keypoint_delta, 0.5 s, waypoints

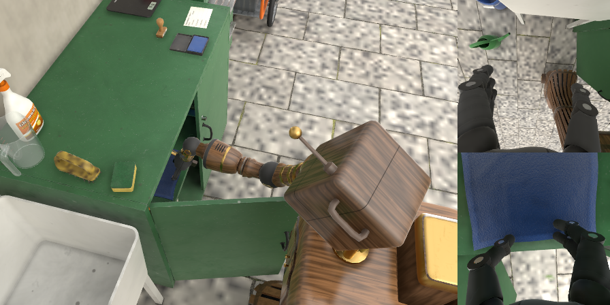R -202 1386 873, -36 93 11, 24 -2 97, 65, tips 0 -42 145, 23 41 147, 0 41 146, -23 101 131. L -180 978 21, 0 100 0, 24 0 97, 126, tips 0 76 145, 23 -74 147, 0 -74 147, -23 -74 147. Camera 1910, 2 82 57, 100 -2 0

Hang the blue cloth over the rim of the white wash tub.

R482532504502499510498499493t500507499i500494499m500494499 L500500500
